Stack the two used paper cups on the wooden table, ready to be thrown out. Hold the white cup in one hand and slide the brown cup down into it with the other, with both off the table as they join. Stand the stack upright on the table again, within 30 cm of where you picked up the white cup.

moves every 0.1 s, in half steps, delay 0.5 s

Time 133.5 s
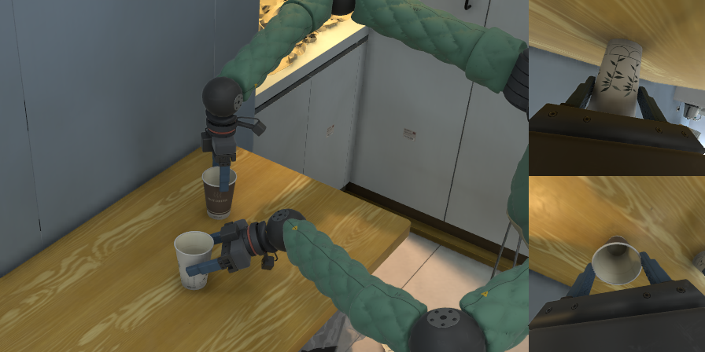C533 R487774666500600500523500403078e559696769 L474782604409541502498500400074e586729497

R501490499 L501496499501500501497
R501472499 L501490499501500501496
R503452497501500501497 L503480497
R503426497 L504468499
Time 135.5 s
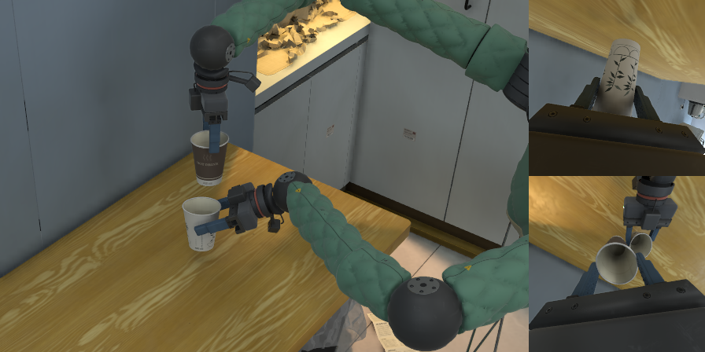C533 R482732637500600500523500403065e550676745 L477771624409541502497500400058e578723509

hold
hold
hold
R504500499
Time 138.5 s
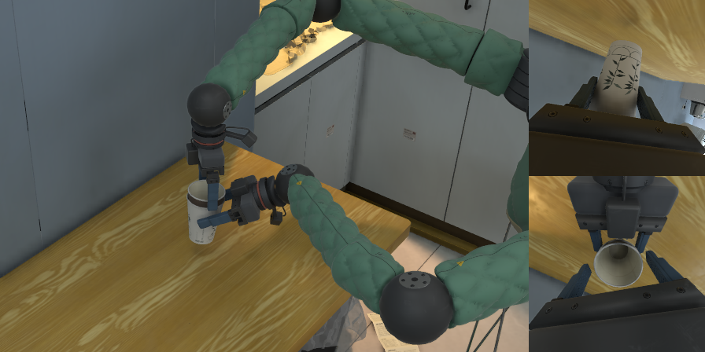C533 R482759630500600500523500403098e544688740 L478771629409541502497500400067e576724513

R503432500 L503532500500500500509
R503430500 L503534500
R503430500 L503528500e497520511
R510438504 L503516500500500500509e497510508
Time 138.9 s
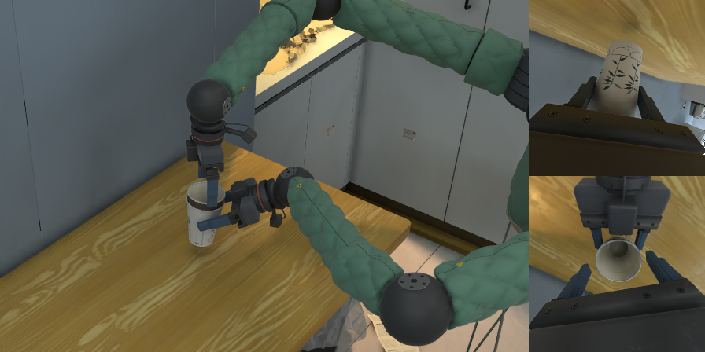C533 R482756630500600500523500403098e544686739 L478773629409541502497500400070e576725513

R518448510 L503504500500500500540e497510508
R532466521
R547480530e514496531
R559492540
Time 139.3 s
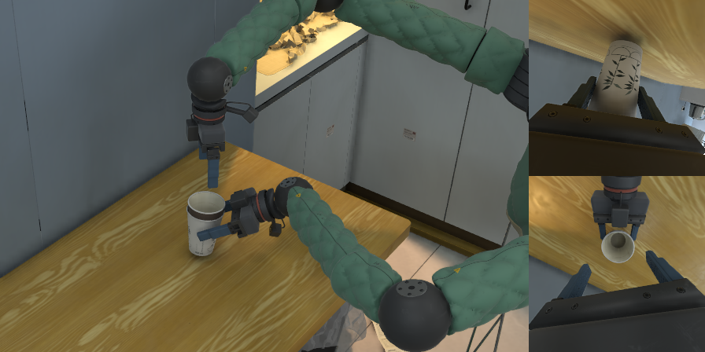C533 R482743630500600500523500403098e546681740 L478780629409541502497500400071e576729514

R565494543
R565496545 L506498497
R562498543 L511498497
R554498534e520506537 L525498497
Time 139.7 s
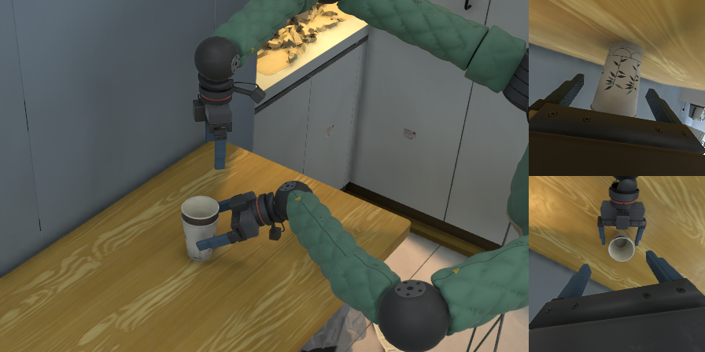C533 R487734633500600500523500403098e548677743 L478782629409541502497500400110e576730514

R542498526 L542496497
R525496514 L561492496e509508486
R514496506 L572486496e510502482
L579472497e510492479
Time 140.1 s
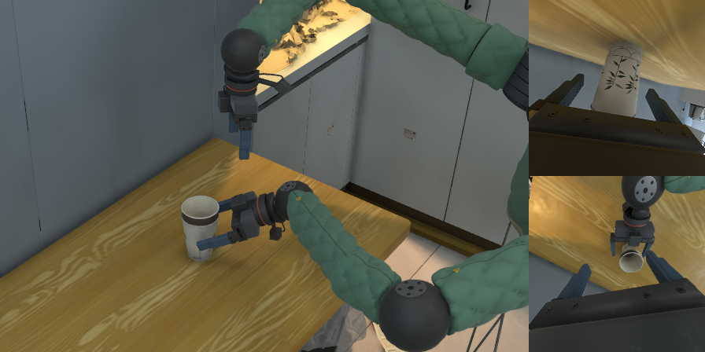C533 R499733642499600500523500403098e554677754 L479782629409541502497500400110e576730514

L578456499e509486480
L566446499e506480486
R503496500 L554448497e504478487
L535462499
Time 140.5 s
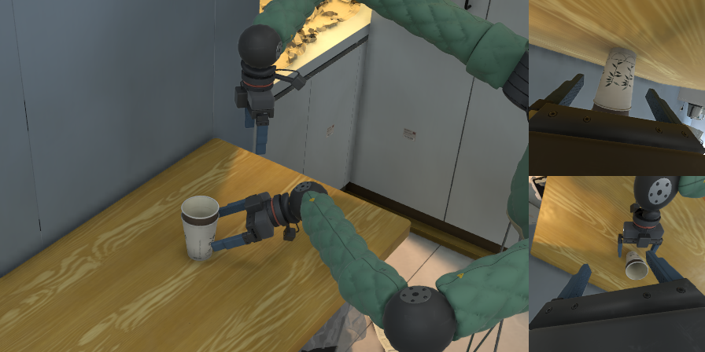C533 R506734647500600500523500403098e558677762 L488781629409541502497500400110e577731511

L518480499
hold
hold
L501496499
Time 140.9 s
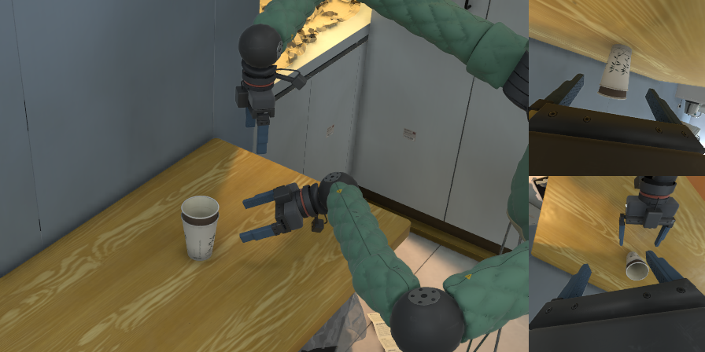C533 R506733647500600500523500403098e559677762 L503773629409541503497500400110e579728507

hold
hold
hold
hold
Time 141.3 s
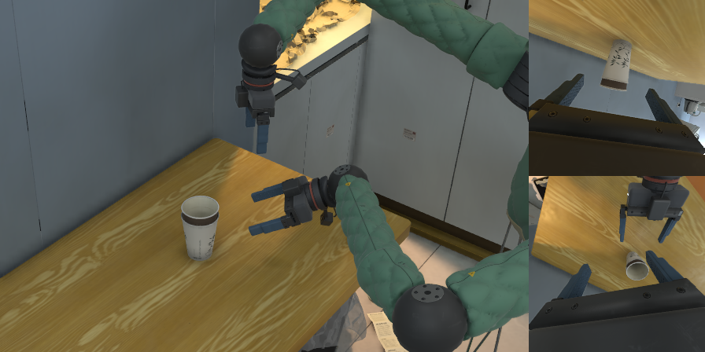C533 R506733647500600500523500403098e559677762 L506770629409541502497500400110e580725506

hold
hold
hold
hold
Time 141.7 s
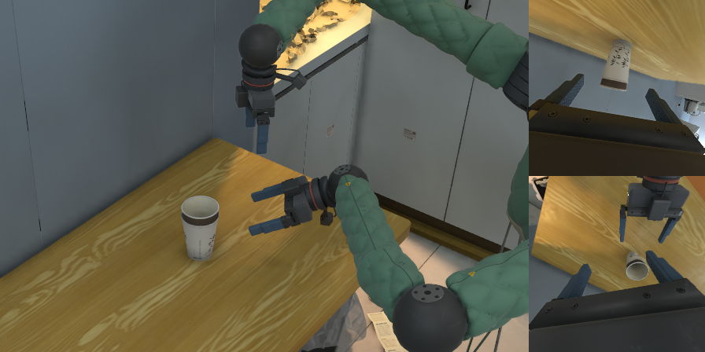C533 R506733647500600500523500403098e559677762 L506769629409541502497500400110e580725506

hold
hold
hold
hold
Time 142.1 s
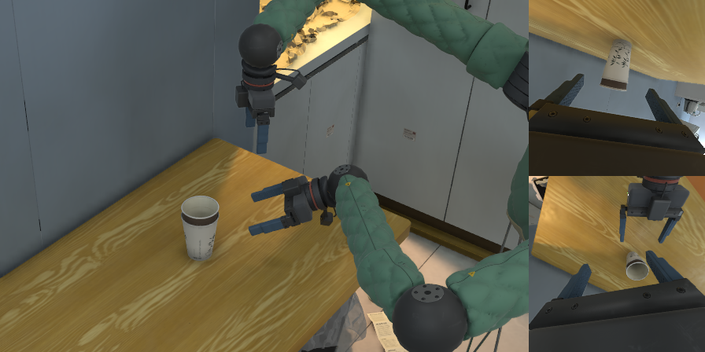C533 R506733647500600500523500403098e559677762 L506770629409541502497500400110e580725506

done
